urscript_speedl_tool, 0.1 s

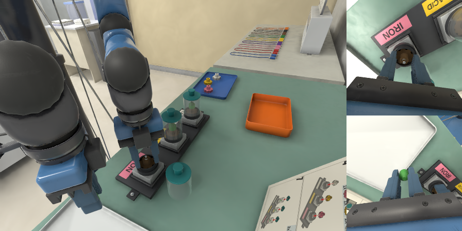R -162 292 179, 0 100 1, -32 0 95, 20. L -88 336 303, 0 100 0, 95 0 30, 34. Base. Camera 403, -4 58 82, 100 7 0

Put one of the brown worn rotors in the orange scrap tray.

speedl(in_tool([0.000, 0.000, 0.000, 0.00, 0.00, 0.00]), a=5) # right
rq_move(255) # right
speedl(in_tool([0.000, 0.000, 0.000, 0.00, 0.00, 0.00]), a=5) # left
rq_move(255) # left
set_base([0.000, 0.000, 0.00])
